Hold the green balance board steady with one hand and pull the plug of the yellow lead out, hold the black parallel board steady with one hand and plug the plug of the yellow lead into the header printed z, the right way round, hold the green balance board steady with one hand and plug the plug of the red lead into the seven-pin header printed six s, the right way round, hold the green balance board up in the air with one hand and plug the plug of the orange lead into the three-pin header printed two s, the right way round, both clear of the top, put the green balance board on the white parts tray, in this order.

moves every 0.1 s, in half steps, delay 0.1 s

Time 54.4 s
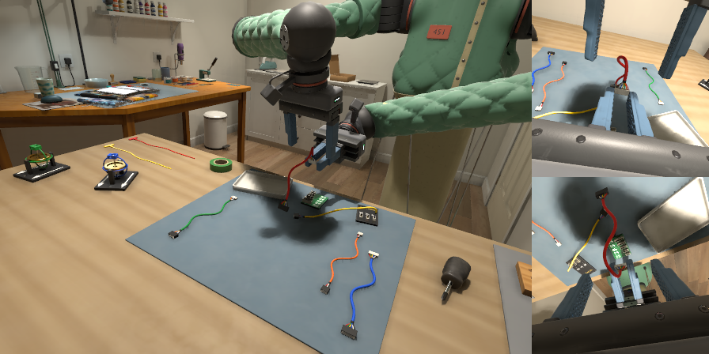C525 R523550390517597519426500567082e487498504 L525559392435526428426499567019e655496364

R509518504500500500460
R509518504500500500460
R507516505501500502472
R506510503
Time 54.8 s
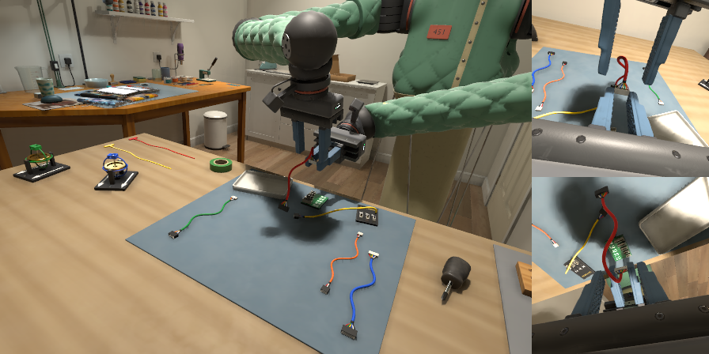C525 R524554390517597519426500567039e488499504 L525559392435526428426499567019e655496364

R505506504500500500500
R504504503
R503502501
hold
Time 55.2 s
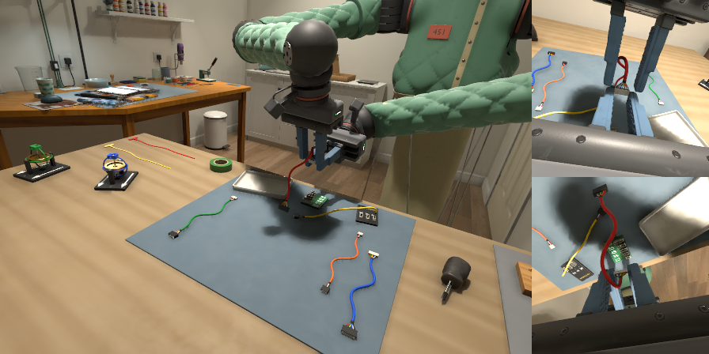C525 R524556391517597520425499567029e488500504 L525559392435526428426499567019e655496364

hold
hold
R503494501
hold
hold
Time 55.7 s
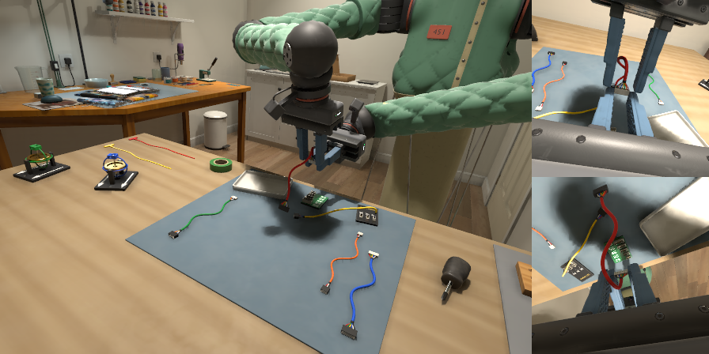C525 R524556391517597519425499567029e488501504 L525559392435526428426499567019e655496364

hold
hold
R503498501
hold
hold
hold
R503496501500500500471
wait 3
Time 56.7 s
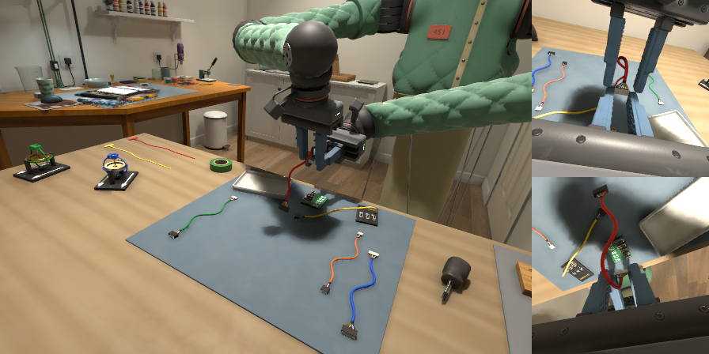C525 R524556391517597520425499567026e488501504 L525559392435526428426499567019e655496364

hold
hold
hold
hold
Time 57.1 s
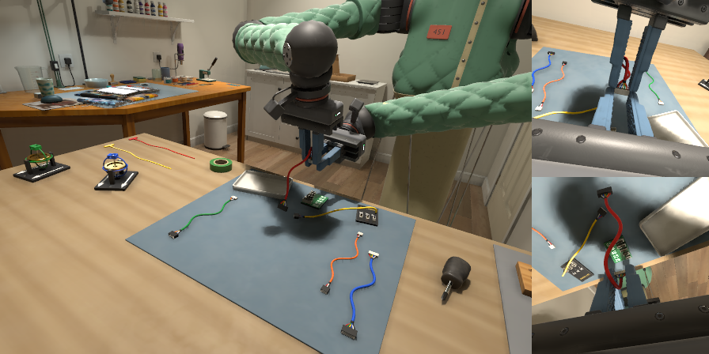C525 R524556391517597520425499567015e488501504 L525559392435526428426499567019e655496364

L503496501500500500521
hold
hold
hold
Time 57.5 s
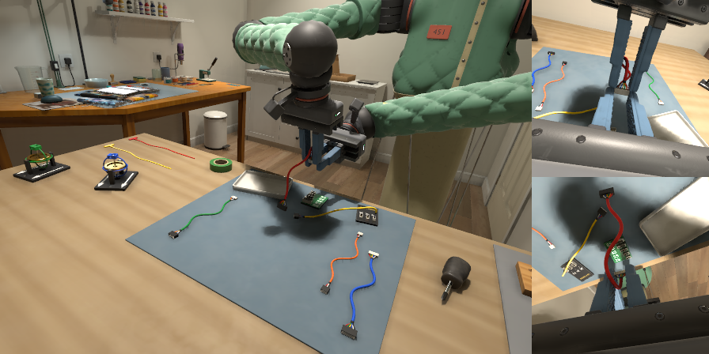C525 R524556391517597520425500567015e488501504 L525559392435526428426499567022e655496364

hold
hold
hold
L512494510
L522490520
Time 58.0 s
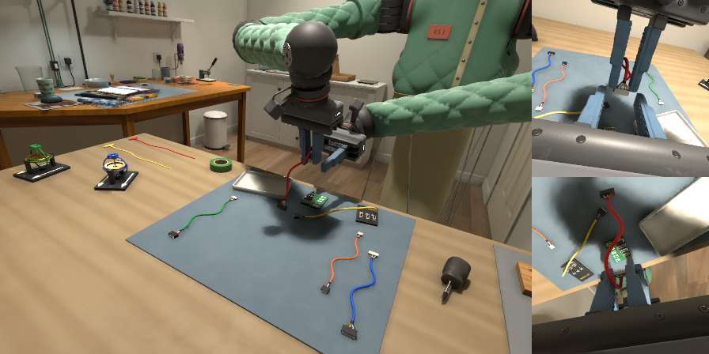C525 R524556391517597520425499567015e488501504 L525559392435526428426499567040e655496364

L533486533e503506501
L538484539502498499521e502500499
L531490533511494492500e500502500
R503498501 L520500521521490484500e497508504
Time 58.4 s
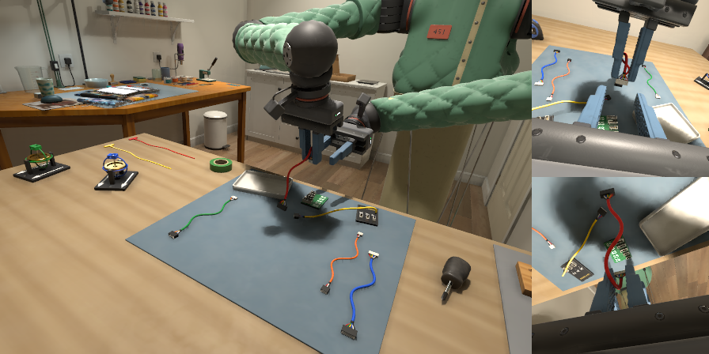C525 R524556391517597520425499567015e488501504 L531557399436528428425499566040e656495363

R503506501497496504500 L510516511527486479500e496514505
R503516501492494506500 L508532507529486478500e491522509
R504534503485490510500 L507552505528486476500e489534513
R504542503481486515500 L507556505527486479500e490534512
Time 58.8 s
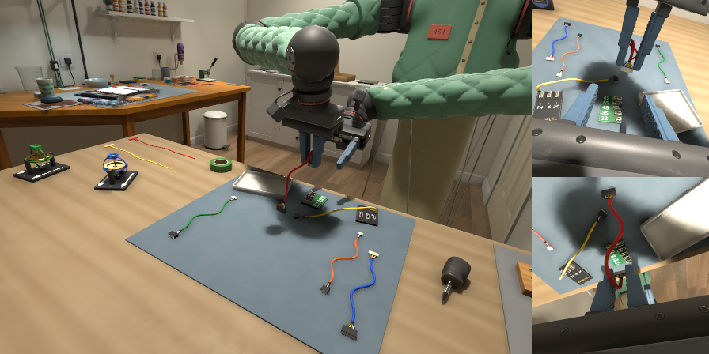C525 R524559391513598516424500564015e488501505 L533562401448550430419499559061e655497364

R504552503479484516500 L505550506523490483500e490532512
R504548503479484516500 L505536504514494488500
R504538503481488512500 L504520503
R503524501487492509500 L504506503504498498500
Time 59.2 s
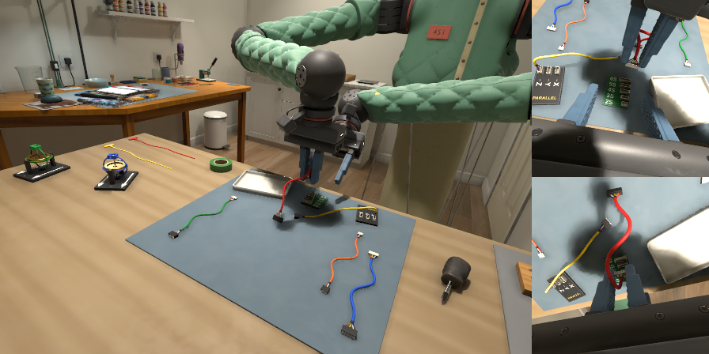C525 R524569392502600503417500556015e486505510 L533572402459564435416500554061e654503366

R503512501494496505500
hold
hold
hold
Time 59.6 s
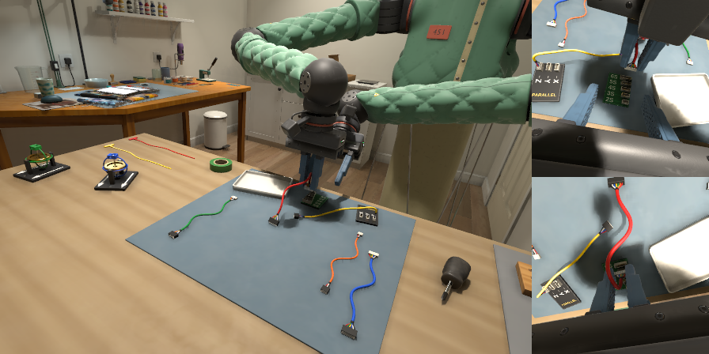C525 R524572392499600499416500554015e486506512 L533572402459565435415500553061e654504366

L500506496498500501497
L498514492498500501496
L496526488
L496528488e497516506
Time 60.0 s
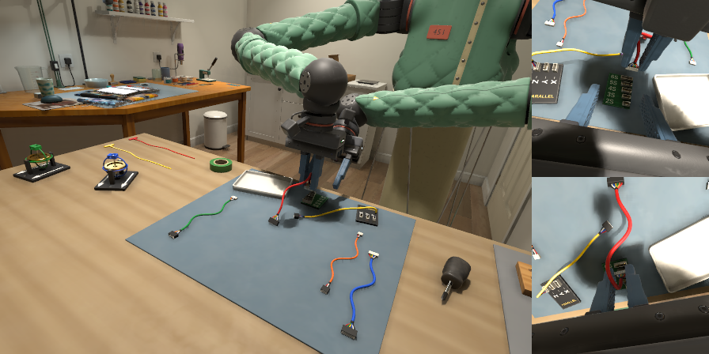C525 R524572392499600499416500554015e486506512 L533574401459564435415500553057e654505366

L496526488e495514507
L497518490e497512506
L499514494e497514506
L500512496e496510505
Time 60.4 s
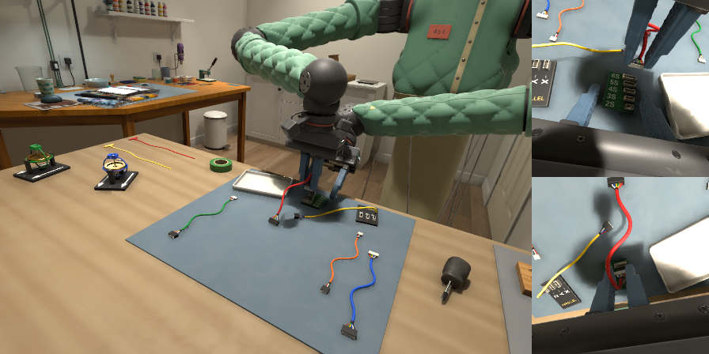C525 R524572392499600499416500554015e486506512 L531580398459564435415500553057e654507367

L501506497e496508505
hold
L502498499500500500460
L503498501500500500460
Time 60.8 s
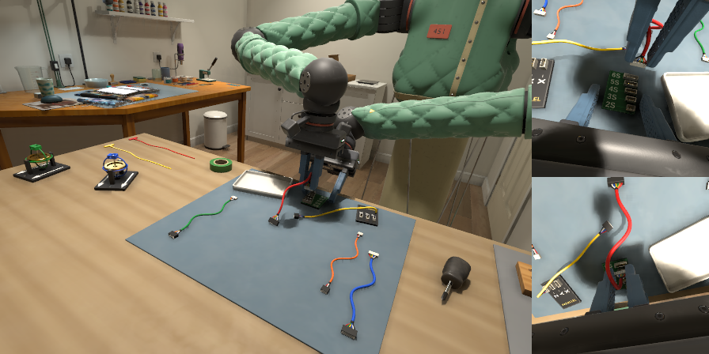C525 R524572392499600499416500554015e486506512 L531582398459564435415500553057e654507367

L503498501500500500460
L503498501500500500460
L502498499500500500490
L502498499500500500490
L502498499500500500490
L502502499
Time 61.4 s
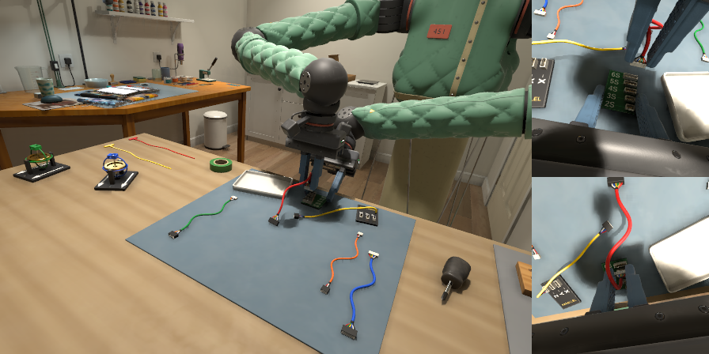C525 R524572392499600499416500554015e486506512 L531581398459564435415500553044e654508367

L500504500
hold
L502506499
hold
hold
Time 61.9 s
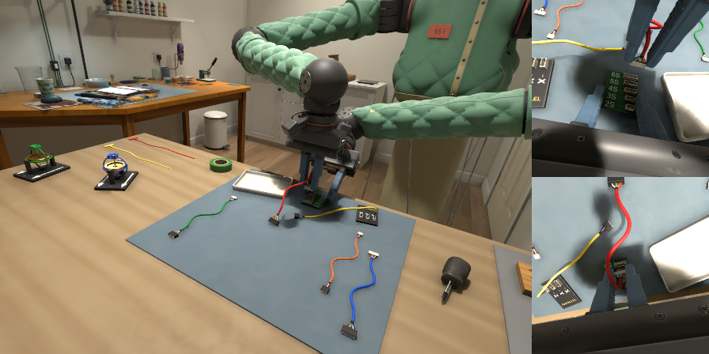C525 R524572392499600499416500554015e486506512 L531581398459564435415500553044e654508367

hold
R504506500498500501500
R504516500496500502500
R504518500
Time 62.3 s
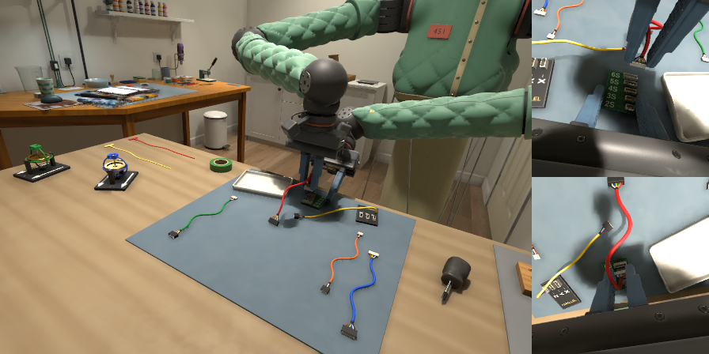C525 R524573392499600498416500554015e486506512 L531581398459564435415500553044e654508367

R502514499499502503500
R502512499
R503510501
hold
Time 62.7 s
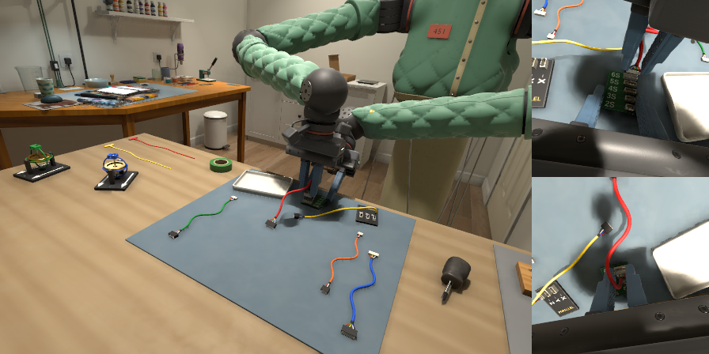C525 R524576391497600498416499554015e487508512 L531581398459564435415500553044e654508367

hold
hold
R503500501
R503504501
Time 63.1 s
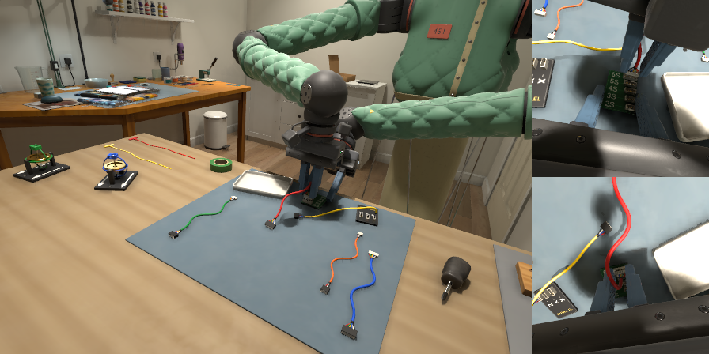C525 R524577392497600497416499554015e487508512 L531581398459564435415500553044e654508367

R502506499
R502506499
R502508499
R502510499
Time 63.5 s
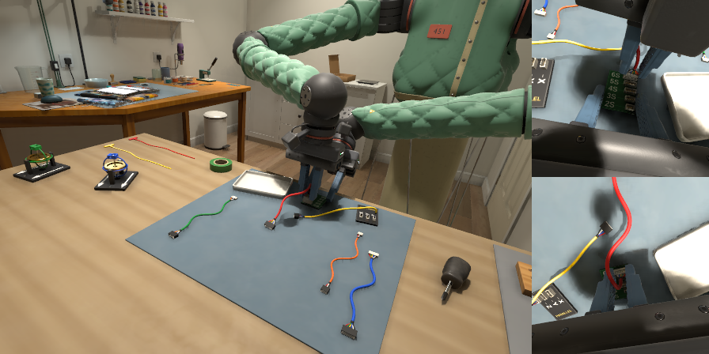C525 R525579391498600498416499554015e487509512 L531581398459564435415500553044e654508367

hold
hold
R503510501
R503514501
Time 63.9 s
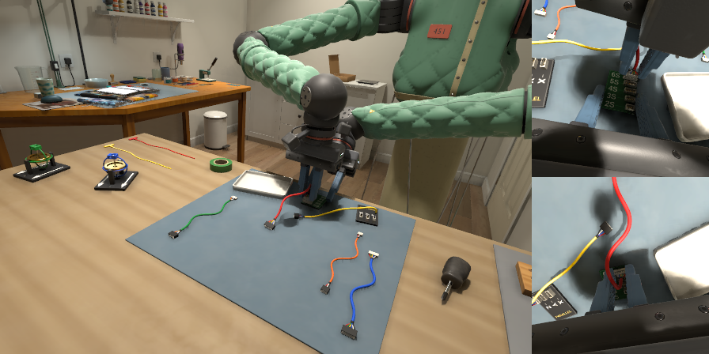C525 R525579391497600498416499554015e487509512 L531581398459564435415500553044e654508367

R503516501
R503518501
R503522501
R503522501
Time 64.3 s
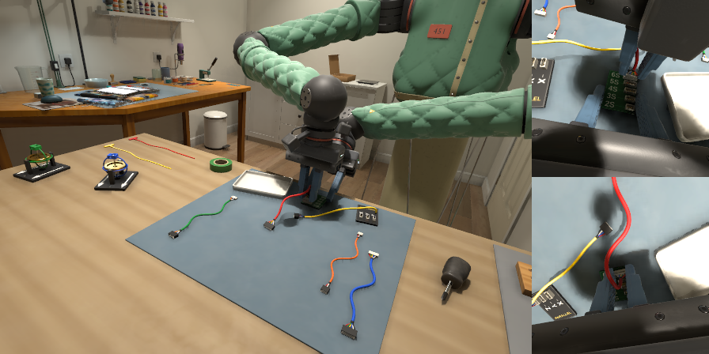C525 R524580391497600497416499554016e487509512 L531582398459564435415500553044e654508367

R503518501
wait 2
R503512501
R503506501
R503500501
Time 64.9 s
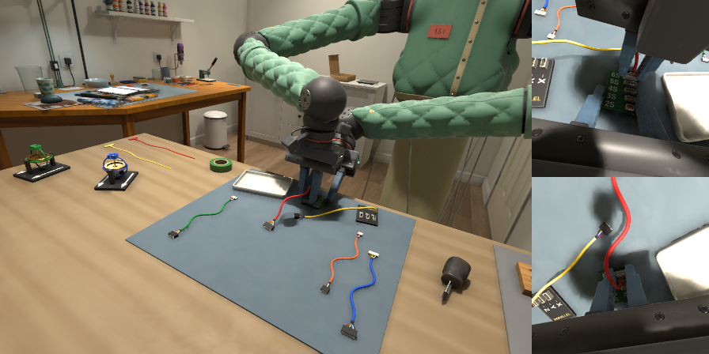C525 R524580391497600498416499554015e487509512 L531581398459564434415500553044e654508367

R503496501
R503494501
hold
hold
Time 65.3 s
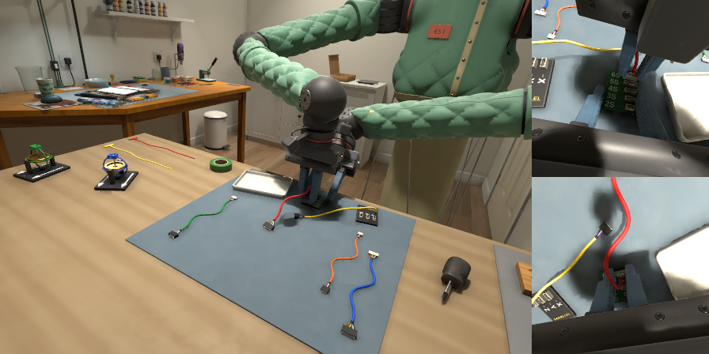C525 R524580391498600498416499554015e487509512 L531581398459563434415500553044e654508367

hold
hold
hold
R501492502
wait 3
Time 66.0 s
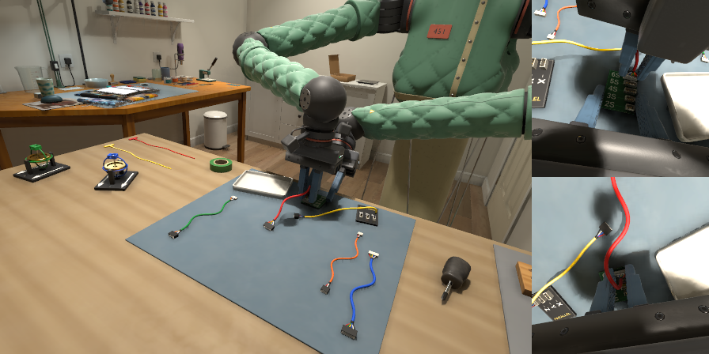C525 R524580391498600497416499554015e487509513 L531581398459563435415500553044e654508367

R503494501500500500518 L502502499500500500513
L502498499
hold
R501496502 L504496498
hold
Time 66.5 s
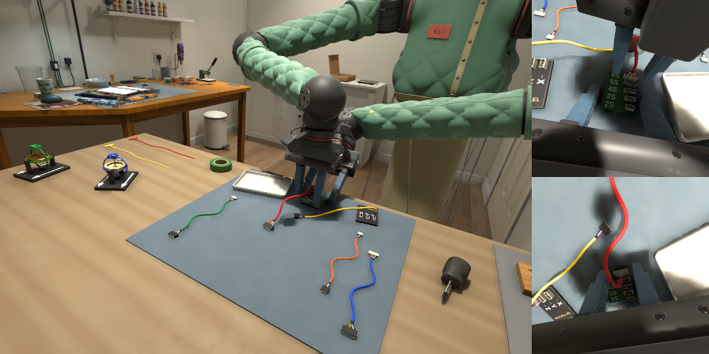C525 R524579391498600497416500555033e487509513 L531581398459563434415500553057e654508367

L503496501
hold
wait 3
R503500501
hold
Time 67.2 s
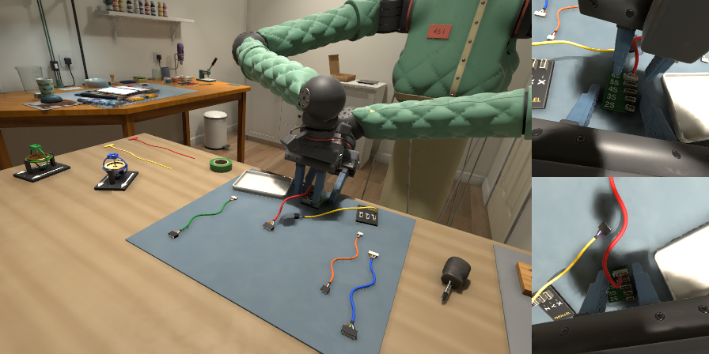C525 R524579392498600497416500554033e487509513 L531581398459563435415500553057e654508367

R504500500
hold
R503498501
hold
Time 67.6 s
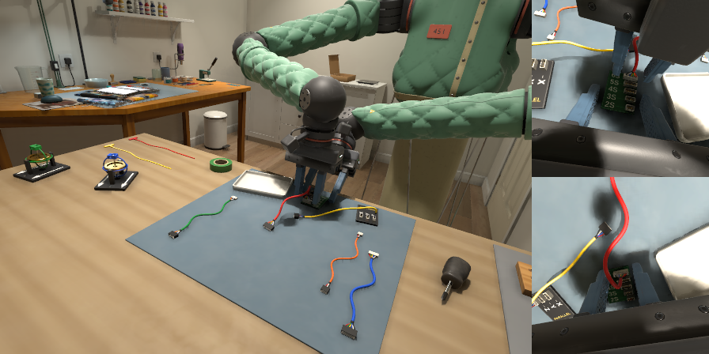C525 R524580392498600497416500554033e487509513 L531581398459563435415500553057e654508367

R503490501 L505492504
R503478501 L510484511
R503460501 L516472518
R504444503 L520460526e498486496
R505434504502500499531 L523450517507500496462e506476490
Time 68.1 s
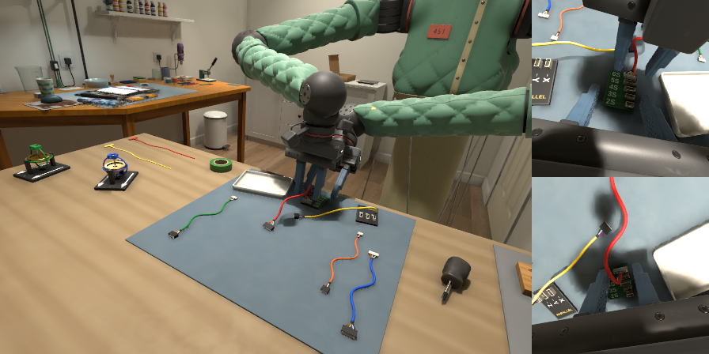C525 R524576392498600497416500554033e486508513 L533579399459563435415500553057e654507367

R500428509504502498500 L524446494515500490500e524468481
R495420516508506494539 L524450469523502483500e539466475
R490408523514510488500 L523458454528502481500e545466474
R486396530518512486500 L521468446532502479500e546470476
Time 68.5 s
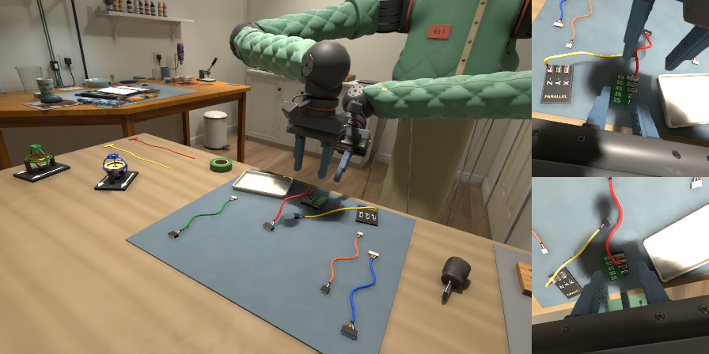C525 R524562393500600500417500556058e484502514 L537569399463571441416500554019e659500363

R486390534519512485500 L520476444532502479500e542476480
R488392533519512485500 L521482446532502479500
R487402532518512486500 L521490446530502480500
R491420525514510488500e497464490 L522496443530502480500
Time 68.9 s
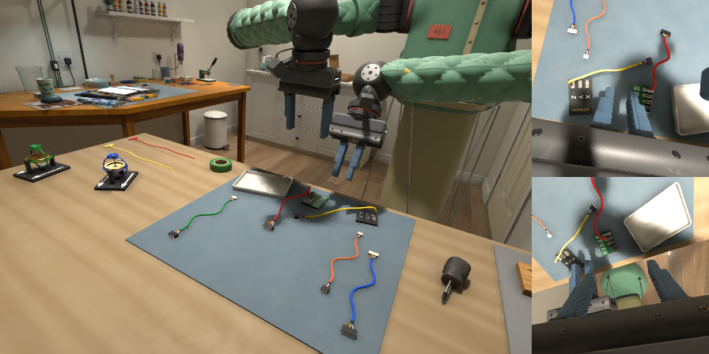C525 R521541400510599512422500563072e482493516 L541564388474588459417501555019e668494358

R493444517511506492500e497456490 L521502446532502479500
R500468509e500462487 L524508447532502479500
R502484504504502498500 L522514448532502479500
L521526450528502481500
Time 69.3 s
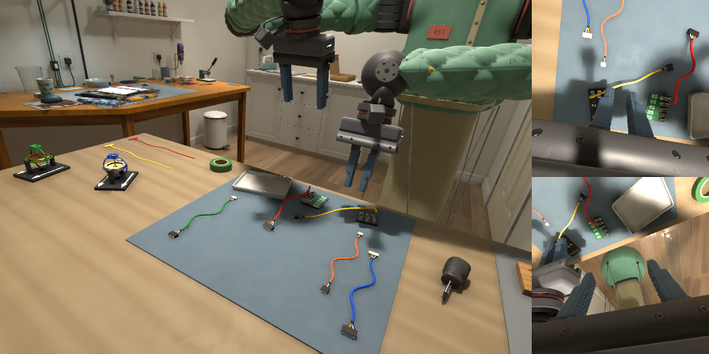C525 R518529403517597519425500566072e480484516 L545565376487597480417501556019e674493357

L518538457526502484500
L515542468519500488500
L510536484510500493500e482522509
L505522497
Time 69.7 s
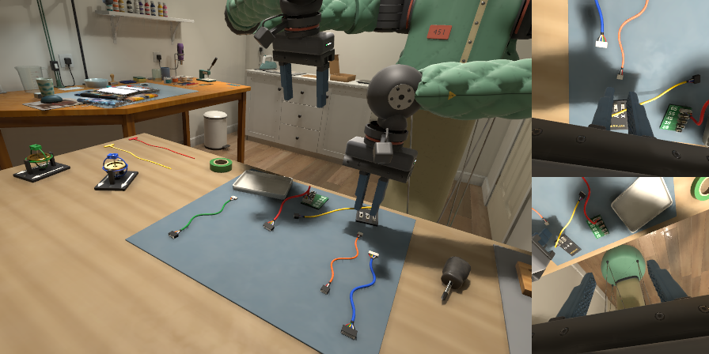C525 R518529403517597519426500567072e480483517 L548572367499600499418500557019e674498357

hold
hold
hold
hold
